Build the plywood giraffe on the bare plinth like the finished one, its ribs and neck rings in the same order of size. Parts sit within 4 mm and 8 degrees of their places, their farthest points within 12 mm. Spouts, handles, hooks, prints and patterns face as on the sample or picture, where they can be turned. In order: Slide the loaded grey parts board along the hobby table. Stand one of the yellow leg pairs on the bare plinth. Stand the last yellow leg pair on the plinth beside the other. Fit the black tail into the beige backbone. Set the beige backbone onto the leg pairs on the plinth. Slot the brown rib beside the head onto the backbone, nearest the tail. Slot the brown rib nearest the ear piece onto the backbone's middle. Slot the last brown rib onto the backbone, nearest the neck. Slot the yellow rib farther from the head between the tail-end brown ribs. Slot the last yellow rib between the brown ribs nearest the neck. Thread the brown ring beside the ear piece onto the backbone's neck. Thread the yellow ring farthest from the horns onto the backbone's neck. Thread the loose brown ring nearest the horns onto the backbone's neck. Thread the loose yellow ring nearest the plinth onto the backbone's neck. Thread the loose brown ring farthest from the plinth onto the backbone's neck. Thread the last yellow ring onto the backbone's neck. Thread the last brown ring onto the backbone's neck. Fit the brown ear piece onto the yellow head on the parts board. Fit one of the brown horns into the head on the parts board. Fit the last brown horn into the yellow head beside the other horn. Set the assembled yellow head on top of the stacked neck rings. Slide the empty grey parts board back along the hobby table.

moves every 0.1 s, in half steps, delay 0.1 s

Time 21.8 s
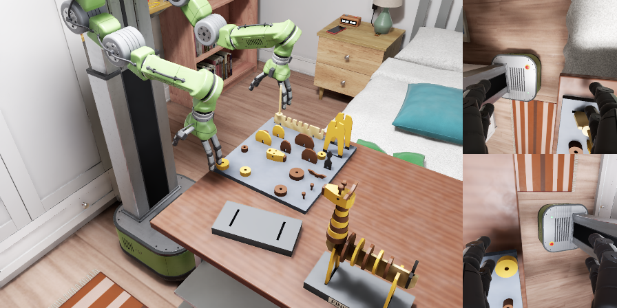C538 R469691499482597514421477557126t518426647i518574647m482574647r482426647e418619535 L532691584482597513579523442126t518574647i518426647m482426647r482574646e478639616

L499496502
hold
hold
L503496505501496498500
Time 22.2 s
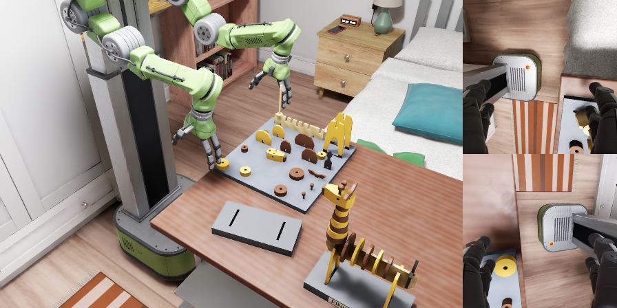C538 R469690500482597514421477557126t518426647i518574647m482574647r482426647e418619535 L531690585482597513579523442126t518574647i518426647m482426647r482574646e477639616

L512490514501490496500t500497500i500503500m500503500r500497500
L525484525500482494500t500491500i500509500m500509500r500491500e507488504
L535484532500474492500t500488500i500512500m500512500r500488500e510486506
L543482539501470489500t500490500i500511500m500511500r500489500
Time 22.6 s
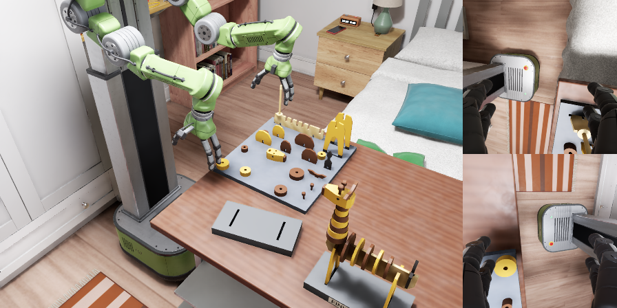C538 R469690499482597514421477557126t518426647i518574647m482574647r482426647e418618535 L533689587483598513582521447126t518572647i518428647m482428647r482572647e478638617

R499500502 L548482543501466487500t500493500i500511500m500511500r500489500
L553480544501464487500t500495500i500511500m500511500r500489500
L551480545501464487500t500495500i500511500m500511500r500489500
L551480545499464488500t500494500i500511500m500511500r500489500
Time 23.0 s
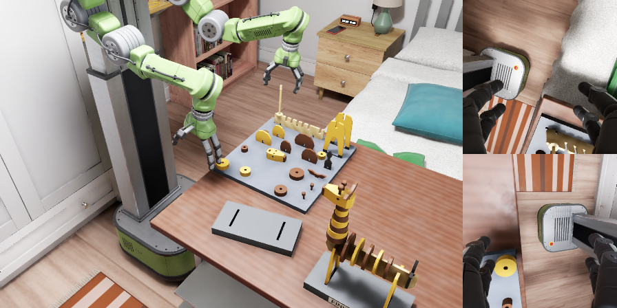C538 R469690500482597514421477557126t518426647i518574647m482574647r482426647e418618535 L545685596488599509595514471098t518558647i518445647m482445647r482555647e481636618

L551480545499464488500t500493500i500511500m500511500r500488500
L551480545499464488500t500492500i500511500m500511500r500488500
L551480545499464488500t500491500i500512500m500512500r500488500
L549480545498464490500t500491500i500512500m500512500r500488500
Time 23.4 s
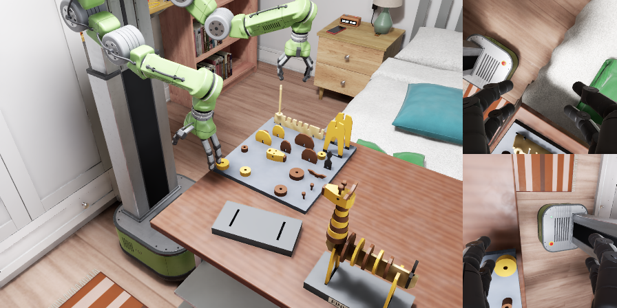C538 R469690500482597514421477557126t518426647i518574647m482574647r482426647e418618535 L557681605495600506600506497076t518550647i518458647m482458647r482541647e487635619

L549480545498466490500t500491500i500512500m500512500r500488500
L550480543495466489500t500491500i500512500m500512500r500488500
L550480543495464489500t500488500i500513500m500513500r500488500
L551480545496464491500t500488500i500506500m500506500r500494500
